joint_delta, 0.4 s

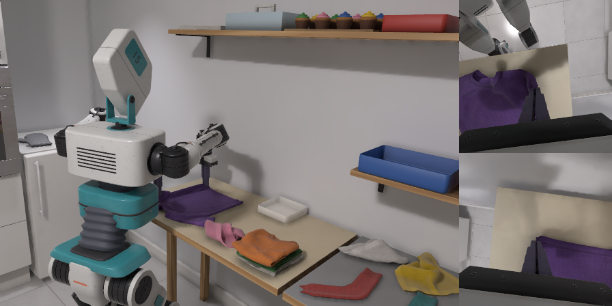R joints 97 5 -119 50 -69 69 62, 624 -73 814, 11 2 -99, -36 -93 -6, 3. L joints 99 23 -105 111 94 -76 65, 378 52 824, -1 -2 -100, 36 93 -2, 4. Torso joints 288. Base. Camera -1027 -890 1514, 89 37 -28, 40 -92 4

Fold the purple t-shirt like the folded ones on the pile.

R520568513584500458507497 L521449515488518468537496 B500500500
